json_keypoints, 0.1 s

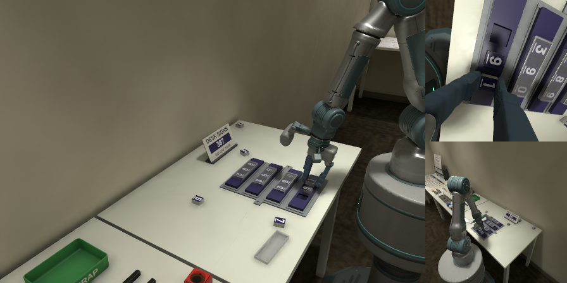R 323 173 37, 16 -1 -99, 99 7 16, 30. Base. Camera -28 1178 678, 54 -72 -44, -80 -60 -1
{"arm": {"points": [304.3, 174.9, 155.3, 298.3, 171.4, 32.8, 347.9, 175.0, 40.7]}, "base": [0.0, 0.0, 0.000]}

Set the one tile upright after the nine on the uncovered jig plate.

{"arm": {"points": [302.6, 175.2, 153.2, 301.7, 172.5, 31.5, 341.7, 175.4, 37.9]}, "base": [0.0, -0.2, 0.000]}
